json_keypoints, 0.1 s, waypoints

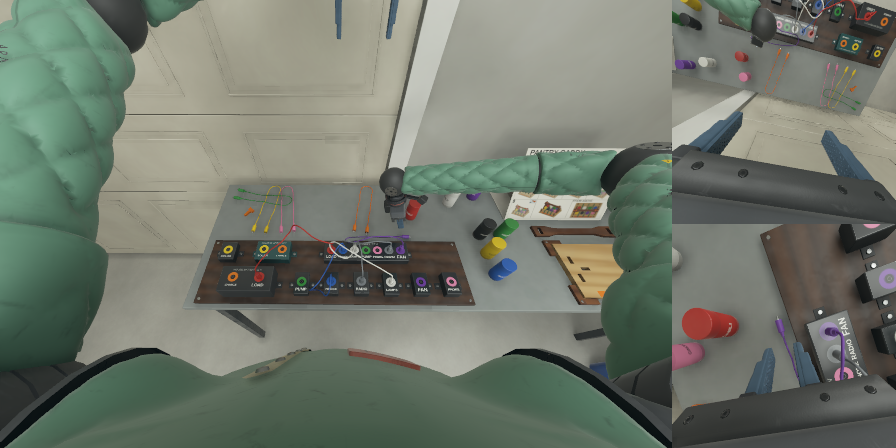R 648 -245 117, -5 -31 -95, -99 13 1, 27. L 841 -70 634, 0 0 -100, 0 100 0, 110. Base. Head 0 54. Camera 140 -3 818, 58 0 -82, 0 -100 0
{"right": {"points": [653.7, -207.4, 230.3, 671.6, -248.1, 116.4, 625.0, -242.2, 116.7]}, "left": {"points": [841.0, -70.0, 754.2, 840.8, -4.7, 634.3, 840.8, -134.7, 634.0]}, "base": [0.0, 0.0, 0.000], "head": [0.002, 0.944]}

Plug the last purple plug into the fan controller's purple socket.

{"right": {"points": [654.8, -181.4, 164.6, 677.8, -241.4, 60.6, 630.8, -240.9, 60.5]}, "left": {"points": [841.2, -70.1, 754.4, 841.2, -4.9, 634.5, 841.1, -134.9, 634.3]}, "base": [0.4, -0.1, 0.000], "head": [-0.014, 0.928]}
